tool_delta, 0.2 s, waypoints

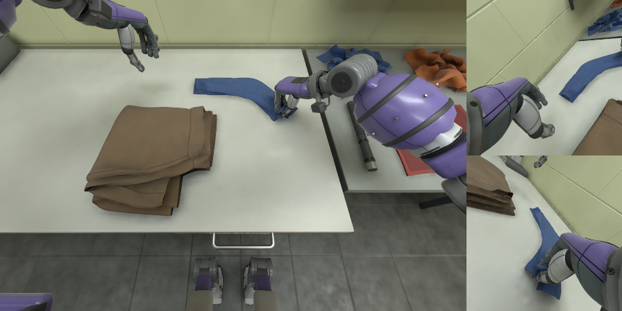R 146 434 392, -6 100 6, -68 -9 73, 3, tips 15 32 126, 21 50 125, 4 50 126, -12 47 121. L -218 289 429, 0 100 0, -35 0 -94, 43, tips 15 -18 124, 21 -76 125, 4 -76 125, -13 -76 121. Base. Head 0 62. Camera 1252, 0 88 47, 100 0 0

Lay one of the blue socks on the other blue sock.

R500500499500500500497t504536484i498481491m501492494r500501500 L500500500500500500501t500500500i500500500m500500500r500500500 B500500500
